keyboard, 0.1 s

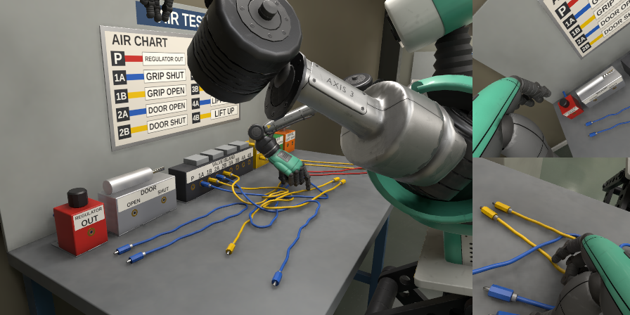R 193 386 1074, 21 93 31, 81 1 -58, 49, tips 16 4 124, 15 93 125, 6 43 74, -10 40 66, -21 39 59. L -86 -84 643, 0 100 0, 83 0 -56, 96, tips 15 12 123, 21 -106 124, 4 -106 125, -13 -107 122, -28 -104 102. Base. Camera 404, 0 27 96, 100 0 0

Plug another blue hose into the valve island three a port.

R> a5 w4
